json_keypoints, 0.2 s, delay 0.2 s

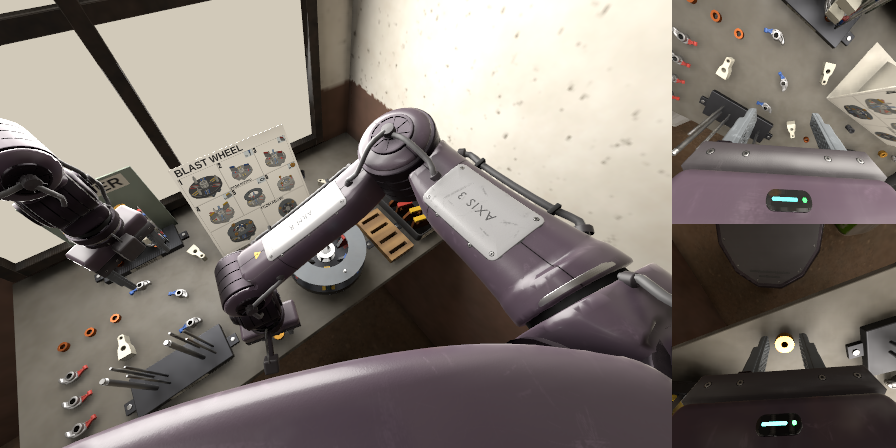R 296 85 814, 0 0 -100, -14 99 0, 43. L 437 306 984, 0 0 -100, 81 -59 0, 78. Base. Camera 126 -12 1478, 55 -12 -83, -21 -98 0
{"right": {"points": [296.2, 85.3, 934.4, 300.8, 54.1, 814.5, 292.0, 116.0, 814.3]}, "left": {"points": [436.9, 306.1, 1104.3, 476.7, 277.3, 984.4, 397.6, 335.0, 984.2]}, "base": [0.0, 0.0, 0.000]}

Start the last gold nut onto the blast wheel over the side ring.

{"right": {"points": [295.0, 85.7, 935.2, 296.9, 74.4, 815.2, 293.7, 96.7, 815.2]}, "left": {"points": [436.5, 306.4, 1104.4, 476.4, 277.5, 984.5, 397.3, 335.2, 984.3]}, "base": [-0.1, 0.0, 0.000]}
